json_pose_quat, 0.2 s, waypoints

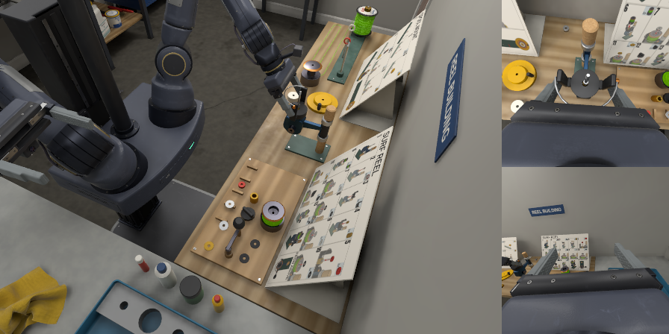R 215 -309 413, 99 13 -7, 13 -99 -2, 110. L 455 247 167, 61 -1 -79, -2 -100 0, 89. Base. Camera 624 -494 802, -24 57 -79, 91 41 2
{"right": {"position": [0.215, -0.309, 0.413], "rotation": [0.051, -0.730, -0.039, -0.680], "gripper": 0.110}, "left": {"position": [0.455, 0.247, 0.167], "rotation": [0.002, 0.947, -0.008, 0.321], "gripper": 0.089}, "base": [0.000, 0.000, 0.000]}

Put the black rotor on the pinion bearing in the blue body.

{"left": {"position": [0.455, 0.247, 0.161], "gripper": 0.080}}
